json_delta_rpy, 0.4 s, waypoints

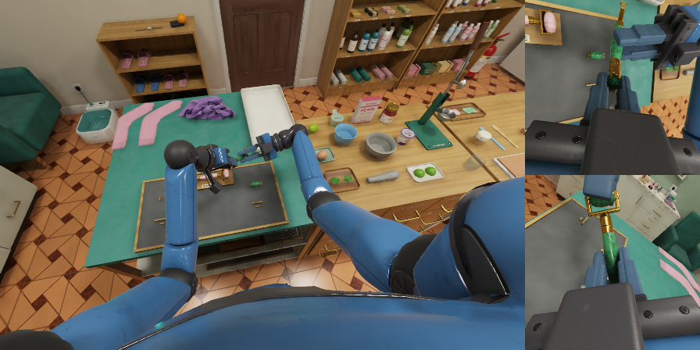R 597 -45 218, -10 97 -21, 70 22 68, 17. L 541 -1 263, 38 -49 -78, -18 -87 46, 15. Base. Camera 100 -15 839, 54 -12 -83, -21 -98 0

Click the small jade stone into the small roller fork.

{"right": {"position": {"x": -3.8, "y": 3.8, "z": 3.2}, "rotation": {"roll": 0.8, "pitch": 0.0, "yaw": 1.0}, "grip": 0.00}, "left": {"position": {"x": -2.7, "y": 1.2, "z": 1.6}, "rotation": {"roll": 0.0, "pitch": -0.2, "yaw": 0.2}, "grip": 0.00}, "base": {"forward": 0.1, "left": -0.1, "turn_left": 0.0}}
